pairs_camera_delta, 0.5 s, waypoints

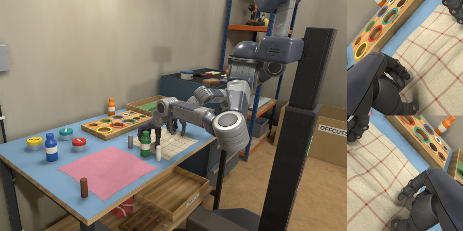R 7 82 1225, -8 94 33, -92 -20 33, 41, tips 15 9 124, 22 58 127, 4 73 126, -12 59 121, -28 56 109. L -98 123 1092, -8 94 34, 64 30 -71, 39, tips 15 -13 124, 21 -71 126, 4 -63 125, -12 -56 122, -28 -58 110. Base. Camera 501, 7 -94 -33

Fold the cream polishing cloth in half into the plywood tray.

R: position x=+1 y=+3 z=-1 rotation rx=+0.0 ry=+0.0 rz=-0.4 grip=-33 thumb thumb_x=+1 thumb_y=+24 thumb_z=-3 index index_x=-1 index_y=-13 index_z=-5 middle middle_x=+0 middle_y=-8 middle_z=-2 ring ring_x=+0 ring_y=-4 ring_z=+0 little little_x=+1 little_y=+1 little_z=+0 | L: position x=+0 y=+3 z=+0 rotation rx=-0.3 ry=+0.0 rz=-0.3 grip=-4 thumb thumb_x=+0 thumb_y=+0 thumb_z=+0 index index_x=+0 index_y=+1 index_z=+0 middle middle_x=+0 middle_y=+9 middle_z=+0 ring ring_x=+0 ring_y=+8 ring_z=+0 little little_x=+0 little_y=+9 little_z=+0 | base forward=+0 left=+0 turn_left=+0.0
